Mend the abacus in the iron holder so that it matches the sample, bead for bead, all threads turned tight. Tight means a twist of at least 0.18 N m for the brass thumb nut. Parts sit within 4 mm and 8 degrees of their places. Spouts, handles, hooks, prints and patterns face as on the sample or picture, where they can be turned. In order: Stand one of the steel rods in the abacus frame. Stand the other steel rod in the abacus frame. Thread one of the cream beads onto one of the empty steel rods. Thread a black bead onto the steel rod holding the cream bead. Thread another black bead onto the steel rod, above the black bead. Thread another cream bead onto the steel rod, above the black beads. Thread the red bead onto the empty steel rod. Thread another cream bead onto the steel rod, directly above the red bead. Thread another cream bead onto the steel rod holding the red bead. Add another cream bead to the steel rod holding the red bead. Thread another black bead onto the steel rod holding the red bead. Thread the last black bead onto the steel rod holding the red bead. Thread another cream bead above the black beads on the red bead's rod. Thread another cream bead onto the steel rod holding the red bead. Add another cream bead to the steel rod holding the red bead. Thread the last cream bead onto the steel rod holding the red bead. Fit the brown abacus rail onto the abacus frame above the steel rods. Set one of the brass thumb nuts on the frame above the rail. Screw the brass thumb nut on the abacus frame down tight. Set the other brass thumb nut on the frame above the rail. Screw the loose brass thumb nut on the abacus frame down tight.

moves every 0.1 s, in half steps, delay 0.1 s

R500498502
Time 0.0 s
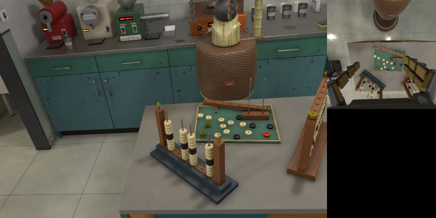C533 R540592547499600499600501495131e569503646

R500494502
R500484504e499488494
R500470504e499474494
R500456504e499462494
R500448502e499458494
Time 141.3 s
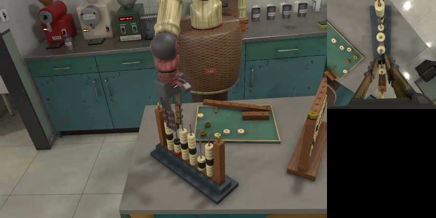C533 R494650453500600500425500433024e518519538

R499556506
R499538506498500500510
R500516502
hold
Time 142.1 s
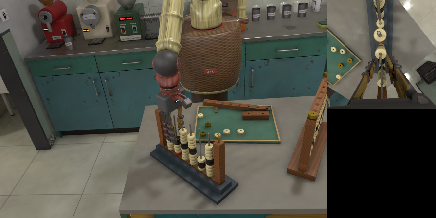C533 R494661454500600500425500433034e516526534

hold
R502464502
R502430502
R502396502
R503388506
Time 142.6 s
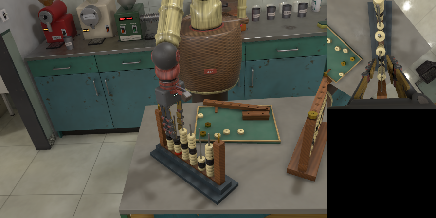C533 R494653453500600499425500433034e517522536

R511384507
R527400514502500500500
R558444529
R586494544
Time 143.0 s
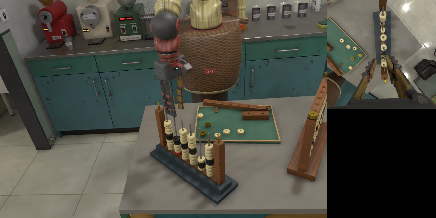C533 R499631456500600499425499433034e522507545

R598532553
R594546551
R588556548
R582562545
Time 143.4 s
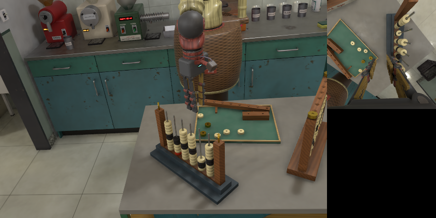C533 R519640466500600500425499433034e531504547

R578568545
R574572543
R574572543
R574572543
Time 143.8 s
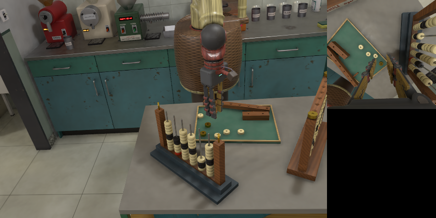C533 R534654473500600500425500433034e537506546

R574572543500500500500
R573572541
R569568540
R561560536
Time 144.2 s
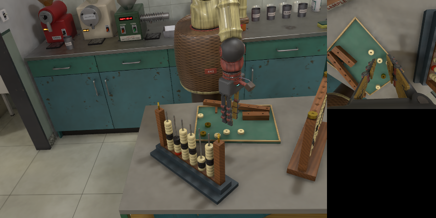C533 R552671482499600500425500433034e549515542

R546546528
R530530521
R513512511
hold
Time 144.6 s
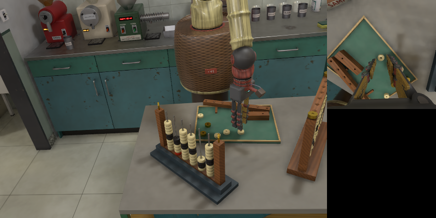C533 R559679486499600500425500433034e553519540

hold
hold
hold
hold
R498496502
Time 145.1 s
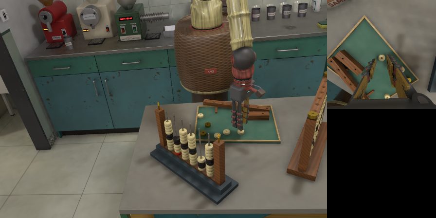C533 R559679486500600500425500433034e553519540

R496496502
hold
hold
hold
R498512502
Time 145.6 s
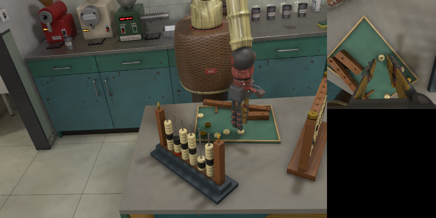C533 R559679486500600500425500433034e553519540

R498526502500498500500
R498530502500496500500
R498524500
R498520502
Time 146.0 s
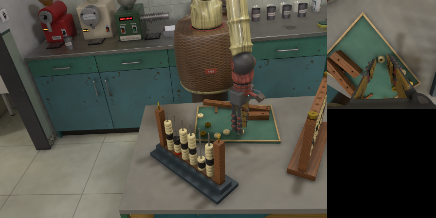C533 R559685486500600500427500432034e553524537

R498518504500502500485
R500508502500504500500
R500502502498506500500
R498496500498506500500
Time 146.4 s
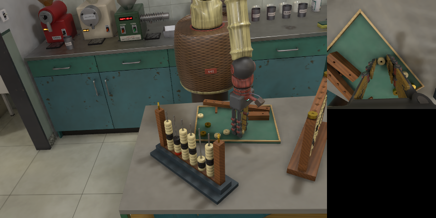C533 R559688486500600500425500434034e554526536

hold
hold
hold
hold
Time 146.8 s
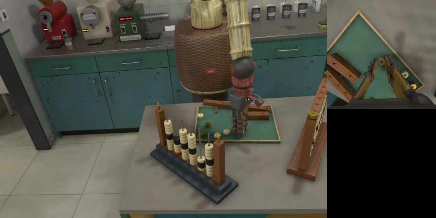C533 R559688486500600500424500435024e553526536

hold
R494468501500500500494
R486440497
R467416487
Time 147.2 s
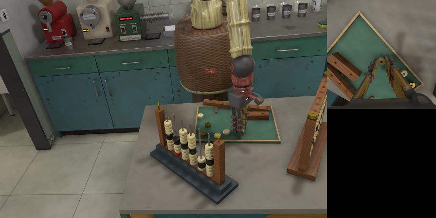C533 R558685485500600500424499435024e553525537

R448414479
R434416470
R429422468
R427424465500498500500
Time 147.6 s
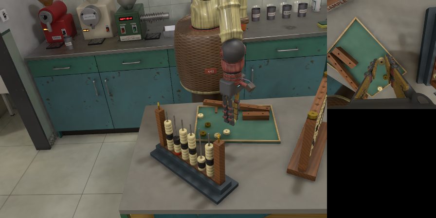C533 R546666480500600500424500435024e545512543

R427426465
R425428467
R423430465
R421430463
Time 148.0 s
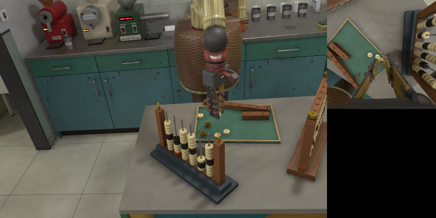C533 R530651472500600499424500434024e536506547

R419434465
R417436462500498500500
R419438463
R419440463
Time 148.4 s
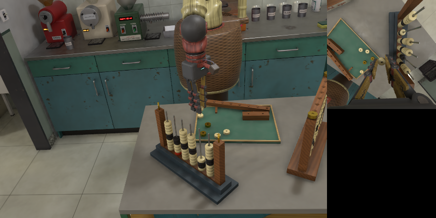C533 R513638464501600500425500434024e528504547

R419442463
R423446467
R432452470
R450464477
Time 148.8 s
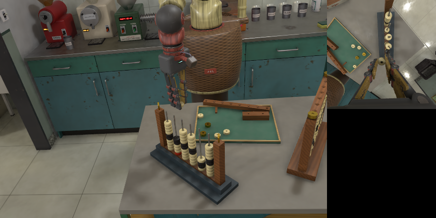C533 R498628458501600500425500434024e522505547

R467474485
R484484495
Re494504481
hold
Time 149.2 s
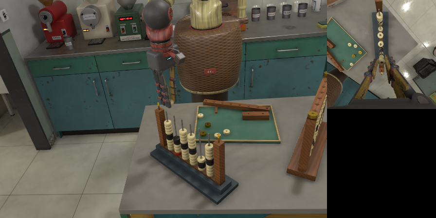C533 R492624455500600500425500434024e519506546

hold
hold
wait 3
R504496504
hold
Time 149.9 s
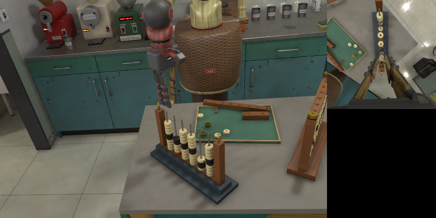C533 R492624455500600500425500434024e519505545

hold
hold
R507518495
R513536487
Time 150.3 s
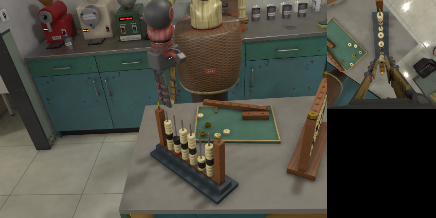C533 R492625455500600500425500434024e519506545

R513544489
R509534493
R504526500
R502518504
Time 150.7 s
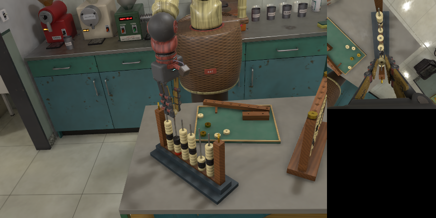C533 R494634452500600500425500434024e519511541

R502520504
R502530504
R502550504
R500568504
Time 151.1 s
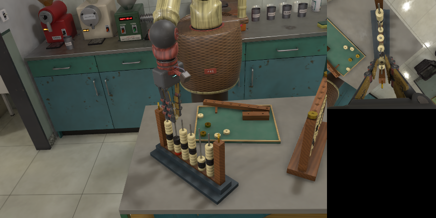C533 R494639453500600500425500434024e519513540

R499576506
R499570506
R501552506
R501536506500500500510
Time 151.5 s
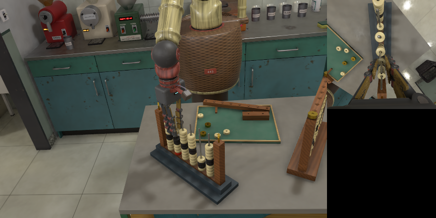C533 R494655453500600500425500434024e517522536

R502514502
hold
hold
hold
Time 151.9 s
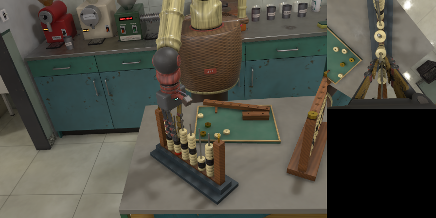C533 R494659453500600500425501434024e517525534

hold
hold
hold
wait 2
R500464504
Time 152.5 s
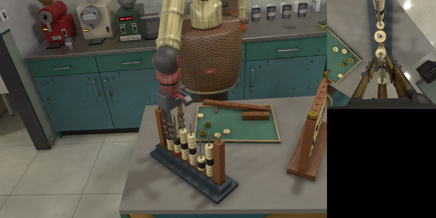C533 R494659453500600500425500434034e517525534

R500430504
R500398500
R505390507500498500500
R521396514500492500500
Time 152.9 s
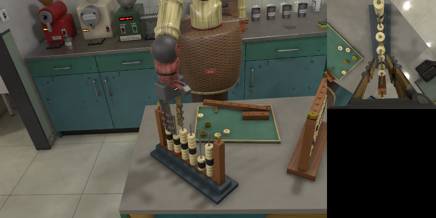C533 R494644453500600500425500434034e518514540

R542418530500486500500
R566466546500476500500
R581512557500468500500
R583550562502464500500
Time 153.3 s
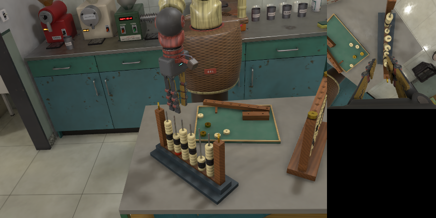C533 R501631458500600499432499427034e523505546

R575566555502466500500
R570576550502466498500
R566580548500466498500
R564580550500466498500
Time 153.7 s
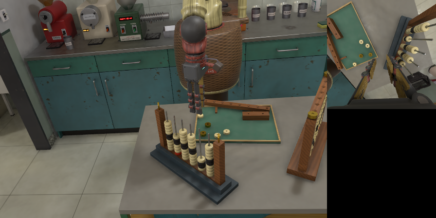C533 R518644469500600500453500412034e531504547

R564580550500466500500
R564580550500466500500
R562580548500468498500
R558574543498470498500
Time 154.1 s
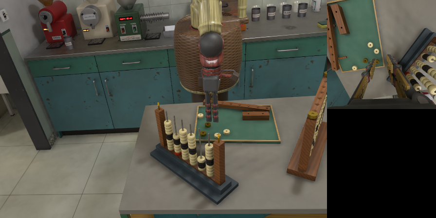C533 R534664480499600500479500402034e539512543

R553566541498472498500
R539550534500478500500
R526532522500484500500
R511514511
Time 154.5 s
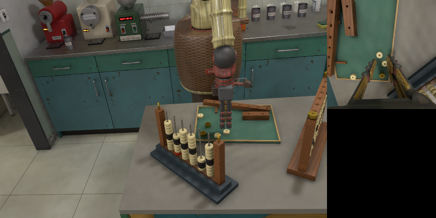C533 R544678487499600500497500400034e544518540

hold
R498496502
hold
hold
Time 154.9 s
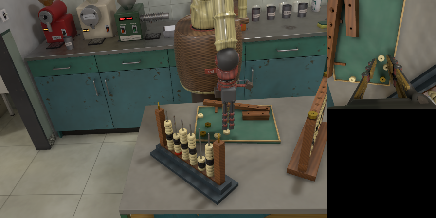C533 R545679488500600500499500400034e545518540

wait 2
R496498500
hold
R496496502
hold
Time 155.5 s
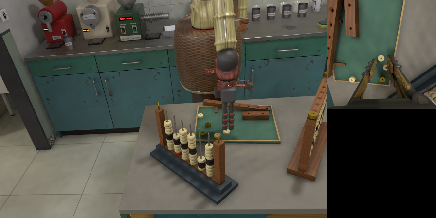C533 R545679487500600500499500400034e544518540

hold
R498512504500498498500
R496526504
R496532504500498500500
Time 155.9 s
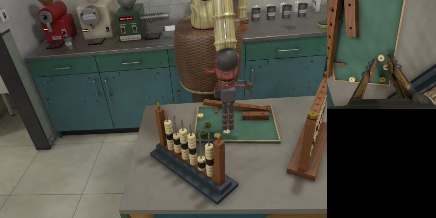C533 R545680487500600500500500400034e544519539

R498524502
R500522504
R498516502498498500486
R498510502498494500500
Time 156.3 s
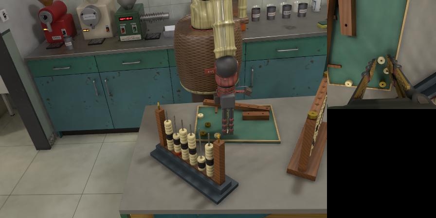C533 R545687487500600500501500400034e544524536

R498502504500492500500
hold
hold
hold
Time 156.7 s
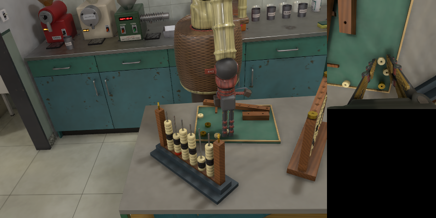C533 R545688488500600500505500400031e544525536

hold
hold
R498496502500500500494
hold
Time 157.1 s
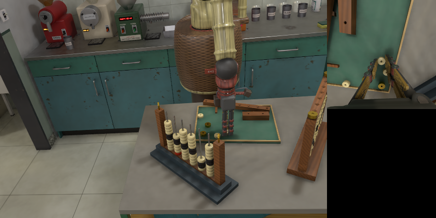C533 R545688488500600500505500400024e544525536

hold
R494468499498502500500
R486438495498506500500
R470414481500516498500
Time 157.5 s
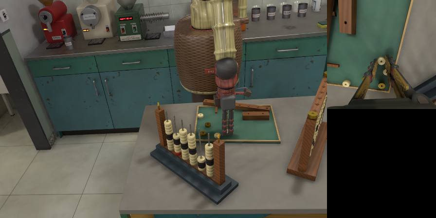C533 R544687488500600500504500400024e544524537

R454410476502526498500
R441408463500530500500
R437412460500532500500
R435416460502534500500
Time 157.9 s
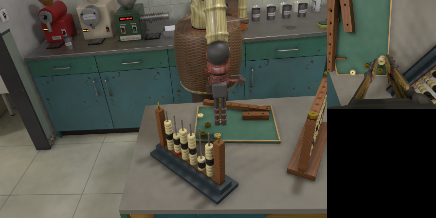C533 R536668482501600499488499401024e539512543

R435418460502534502500
R433418458500534502500
R433420458500534502500
R431422458500534500500
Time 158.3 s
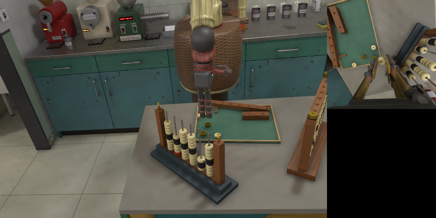C533 R522652474500600500464500407024e532506546

R429424458500534500500
R428428455500534500500
R426432455500532502500
R430438456500530502500
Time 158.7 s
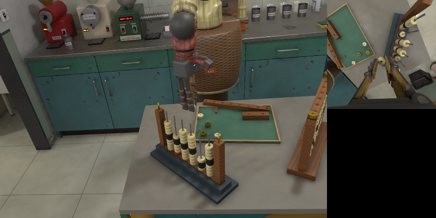C533 R506634463501600500440500420024e524504547

R437448460500528502500
R452460472500522500500
R468474481498514500500
R485486493
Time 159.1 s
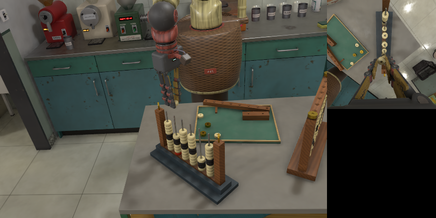C533 R493625456501600500426501432024e519506546

R496492500500502502500
hold
hold
R502498502
